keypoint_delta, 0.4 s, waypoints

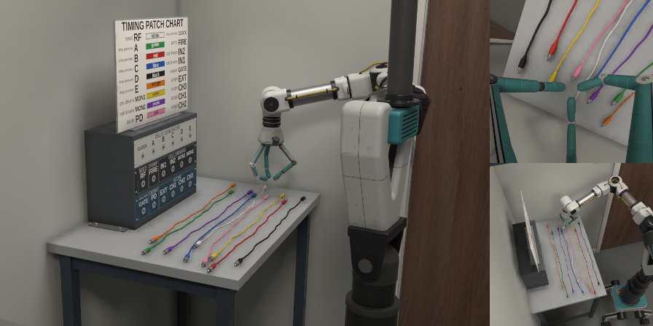R 97 612 2001, 0 100 0, -93 0 37, 23, tips 0 -18 167, 15 9 167, -16 9 167. Base. Camera 656, 1 26 97, 100 -2 0

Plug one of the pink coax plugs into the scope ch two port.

R482557479496500501504500497t500500500i500500500m499500500 B500500500
